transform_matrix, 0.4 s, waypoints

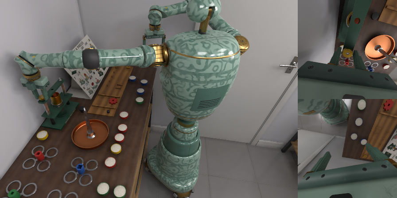R 313 161 314, 0 -1 -100, 0 100 -1, 110. L 84 822 222, -2 1 -100, -42 -91 0, 37. Base. Camera -765 526 892, 71 -23 -67, -28 -96 4
right matrix: -1.000 0.001 -0.003 0.313 0.001 1.000 -0.008 0.161 0.003 -0.008 -1.000 0.314; gripper: 0.110
left matrix: 0.909 -0.417 -0.019 0.084 -0.417 -0.909 0.011 0.822 -0.022 -0.002 -1.000 0.222; gripper: 0.037
base: 0.000 0.000 0.000

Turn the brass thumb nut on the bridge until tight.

right matrix: -1.000 0.001 -0.003 0.313 0.001 1.000 -0.007 0.160 0.003 -0.007 -1.000 0.314
left matrix: 0.684 -0.730 -0.005 0.085 -0.729 -0.684 0.018 0.821 -0.017 -0.009 -1.000 0.221; gripper: 0.016
